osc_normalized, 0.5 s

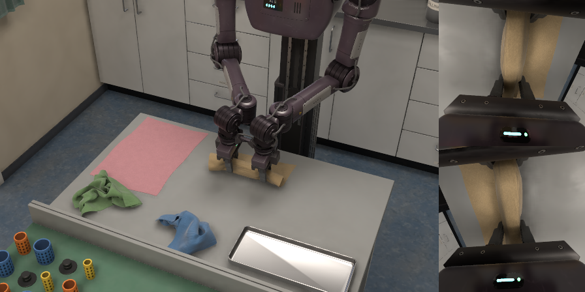R 386 -63 862, -16 0 -99, 99 -1 -16, 33. L 386 53 860, -17 0 -99, -99 1 17, 31. Base. Camera 1699 501 2069, -71 -33 -62, -41 91 -1

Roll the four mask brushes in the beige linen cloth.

[-0.022, 0.001, -0.020, -0.005, -0.244, 0.003, 0.45, -0.019, 0.002, -0.023, -0.008, -0.249, -0.003, 0.48, 0.000, 0.000, 0.000]
